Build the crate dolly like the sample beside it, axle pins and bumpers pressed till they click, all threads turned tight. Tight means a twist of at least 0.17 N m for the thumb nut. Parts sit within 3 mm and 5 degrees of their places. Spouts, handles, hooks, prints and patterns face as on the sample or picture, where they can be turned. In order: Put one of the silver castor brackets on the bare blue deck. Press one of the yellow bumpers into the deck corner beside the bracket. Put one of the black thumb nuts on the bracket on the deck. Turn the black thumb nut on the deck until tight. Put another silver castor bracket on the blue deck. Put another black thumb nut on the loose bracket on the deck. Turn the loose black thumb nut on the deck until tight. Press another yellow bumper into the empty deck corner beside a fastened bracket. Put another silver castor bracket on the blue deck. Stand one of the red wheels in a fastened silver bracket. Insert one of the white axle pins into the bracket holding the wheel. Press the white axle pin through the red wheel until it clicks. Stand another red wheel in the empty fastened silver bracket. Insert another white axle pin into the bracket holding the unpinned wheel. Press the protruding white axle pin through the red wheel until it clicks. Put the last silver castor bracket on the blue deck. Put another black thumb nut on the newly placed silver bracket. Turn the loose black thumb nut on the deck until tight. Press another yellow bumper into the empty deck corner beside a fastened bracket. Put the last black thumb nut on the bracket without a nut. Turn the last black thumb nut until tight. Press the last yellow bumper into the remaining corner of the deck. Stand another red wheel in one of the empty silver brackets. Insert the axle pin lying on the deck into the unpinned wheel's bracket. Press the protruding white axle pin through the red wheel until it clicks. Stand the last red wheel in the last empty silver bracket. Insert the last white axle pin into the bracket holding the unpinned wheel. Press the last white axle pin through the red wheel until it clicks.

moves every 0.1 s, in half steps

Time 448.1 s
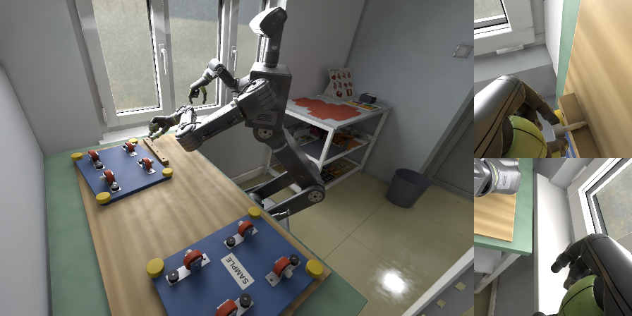C531 R450596559499600500402499478036t515512624i515581625m506544574r490540566l479539560e509587621 L402628497449553432580499440006t516468624i516438625m507457574r490460566l478461560e462596441

Lt500502500i500504500
Lt500498499i500502499
Lt500493498i500506498m500500498r500499498l501500498
Lt501487497i501508497m500500497r500500497
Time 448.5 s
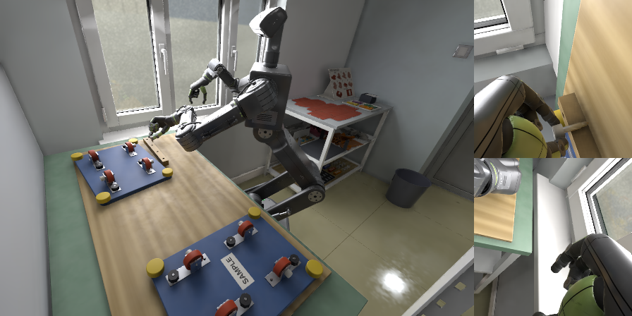C531 R450596559499600500402499478036t515512624i515581625m506544574r490540566l479539560e509587621 L402628497449553432580499440005t515468624i516440625m507457573r490460565l479461559e462596441

Lt501489497m500500497r500500497l501499497
Li502510497m500500497r500500497
Lm500500497r500500497l501500498
Lm500500497r500500497l500500498
